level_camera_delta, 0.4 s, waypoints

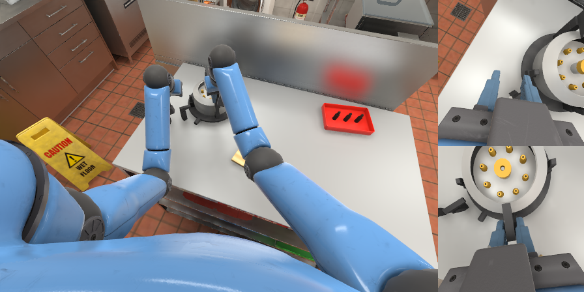R -6 559 556, -7 96 28, 97 -1 25, 19. L -183 577 600, 1 82 57, 100 0 -2, 38. Base. Camera 1606, 0 86 51, 100 0 0

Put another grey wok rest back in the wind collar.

R499500500500501500491 L454527445499509501500 B500500500
